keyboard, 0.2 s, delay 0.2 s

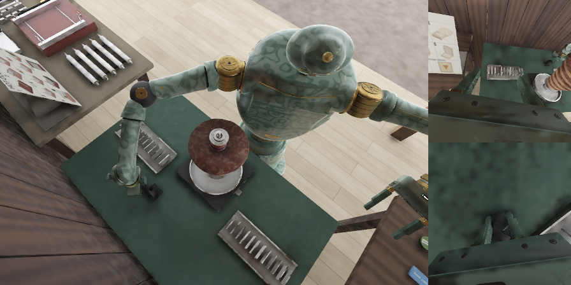R -297 1006 252, 1 100 0, -13 0 99, 31. L 460 611 70, -66 57 -48, -59 -1 80, 80. Base. Camera 1018, 3 90 43, 100 -3 0

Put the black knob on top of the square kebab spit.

R> r32 x6
